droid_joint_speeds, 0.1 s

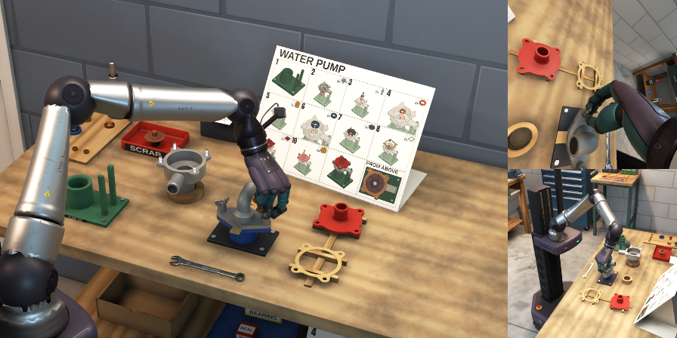R joints -27 51 -63 75 18 70 67, 587 -150 98, -3 16 -99, -10 -98 -16, 9, tips 13 34 123, 23 58 124, 7 60 125, -10 40 60, -21 40 54. Torso joints 599. Base. Camera -594 -1039 1187, 65 51 -56, 63 -78 2

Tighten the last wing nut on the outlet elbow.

[-0.01, 0.00, -0.01, -0.02, -0.04, 0.05, 0.08, 0.92, 0.006, -0.010, 0.003, 0.000, 0.000, 0.000, -0.005, 0.015, 0.011, 0.000, 0.010, -0.003, 0.000, 0.000, 0.000, 0.000, 0.000, 0.000, 0.00]
